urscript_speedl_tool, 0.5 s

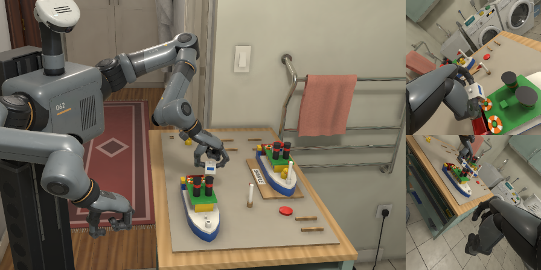R -186 657 844, 1 100 0, 85 0 53, 18, tips 17 22 108, 26 70 109, 6 44 75, -13 41 67. L 54 705 1258, 1 100 1, -98 1 -19, 17, tips 17 -24 107, 26 -68 109, 6 -45 64, -14 -42 57. Base. Camera 1711, 2 42 91, 100 -4 0

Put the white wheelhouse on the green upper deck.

speedl(in_tool([0.000, 0.000, 0.000, 0.00, 0.00, 0.00]), a=5) # right
rq_move(206) # right
set_thumb([0.000, 0.000, 0.000]) # right
set_index([0.000, 0.000, 0.000]) # right
set_middle([0.000, 0.000, 0.000]) # right
set_ring([0.000, 0.000, 0.000]) # right
speedl(in_tool([0.066, 0.073, 0.027, 0.00, 0.01, -0.35]), a=5) # left
rq_move(251) # left
set_thumb([0.000, 0.000, 0.000]) # left
set_index([0.000, 0.000, 0.000]) # left
set_middle([0.000, 0.000, 0.000]) # left
set_ring([0.000, 0.000, 0.000]) # left
set_base([0.000, 0.000, 0.000])
